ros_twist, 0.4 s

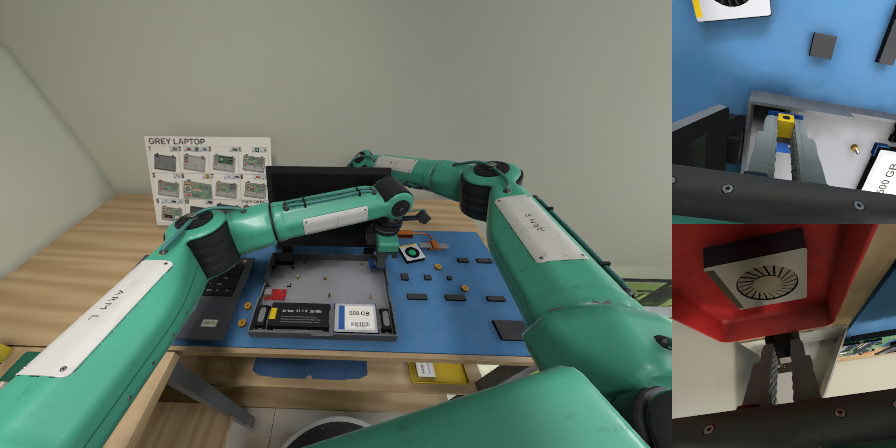R 816 -116 865, 20 74 -64, -97 26 0, 13. L 498 -229 853, -1 -1 -100, -97 26 1, 13. Base. Camera 138 -21 1340, 73 -17 -66, -23 -97 0

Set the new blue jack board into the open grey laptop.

right_twist: {linear: {x: 0.003, y: -0.001, z: -0.074}, angular: {x: 0.02, y: -0.01, z: 0.01}}
right_gripper: {position: 0.000}
left_twist: {linear: {x: 0.002, y: -0.001, z: -0.042}, angular: {x: 0.00, y: 0.00, z: 0.00}}
left_gripper: {position: 0.000}
cmd_vel: {linear: {x: 0.000, y: 0.000}, angular: {z: 0.000}}
